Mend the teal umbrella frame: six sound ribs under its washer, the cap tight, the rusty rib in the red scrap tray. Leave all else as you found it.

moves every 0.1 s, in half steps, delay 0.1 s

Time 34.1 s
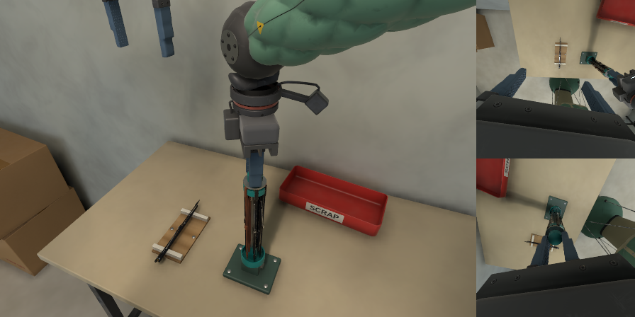C537 R508574339500600500521500402025e569467241 L461532377500600500583500444110e339500356

R502500498500392500500
R502500498502392500500
R502500498502390500500e554562517
R502500500502390500500
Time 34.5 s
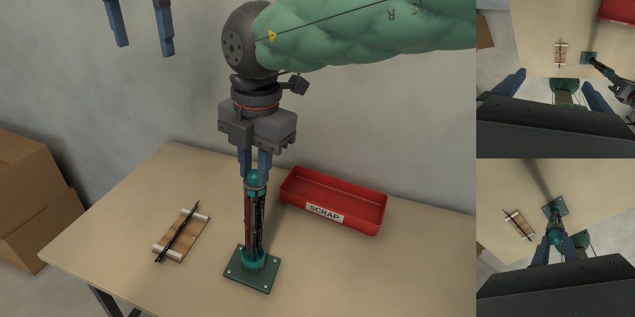C537 R509574338500600500584500446024e582480244 L461532377500600500583500444110e339500356

R500500500502392500500
R500500500502390500500e539562519
R500500500500390502500
R498500500500392502500e532556517
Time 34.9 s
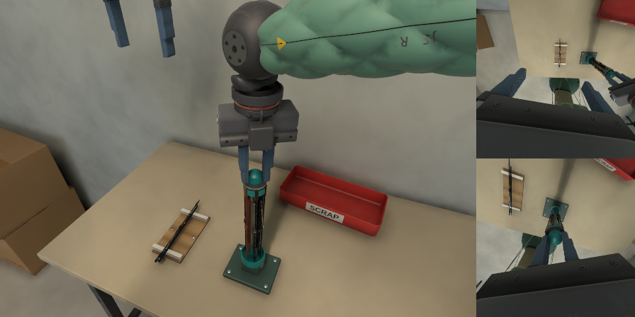C537 R509574338500600499595500531024e592495248 L461532377500600500583500444110e339500356

R498500500502392502500
R496500499502390502500
R496500499502390502500e525556518
R494500499502392502500
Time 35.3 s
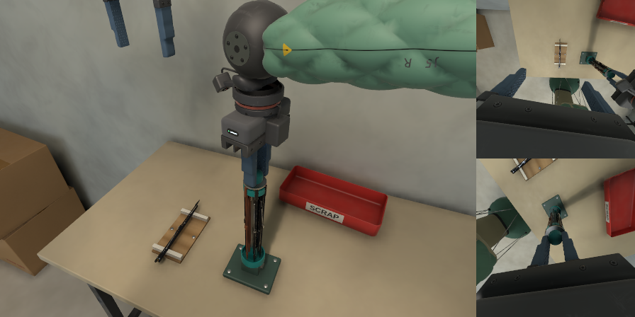C537 R509574339501600500554500584024e597503250 L461532377500600500583500444110e339500356

R494500497500390502500e519552517
R494500497500392502500
R494500497500390502500e515552519
R495500495500390502500
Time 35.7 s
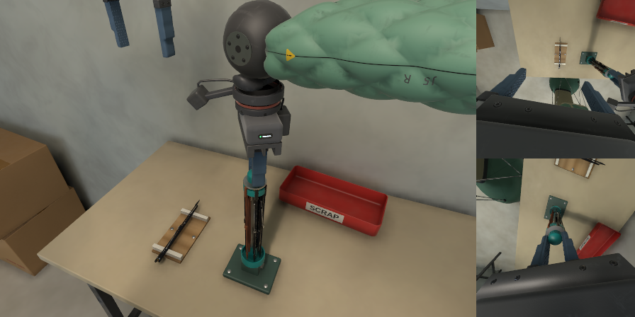C537 R509574339501600500469500595024e601515254 L461532377500600500583500444110e339500356

R495500495500388502500e513550516
R495500493500390502500
R495500493500390502500e510544514
R495500493498392500500
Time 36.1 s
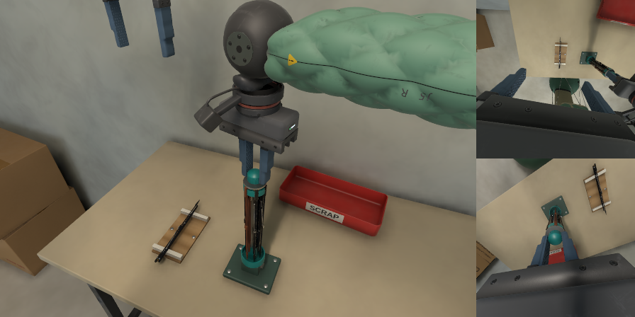C537 R509574339500600501410500544024e604524257 L461532377500600500583500444110e339500356

R495500491498390500500
R497500491498390500500e506542515
R497500491498390500500e504538515
R499500492498400500500e504536513
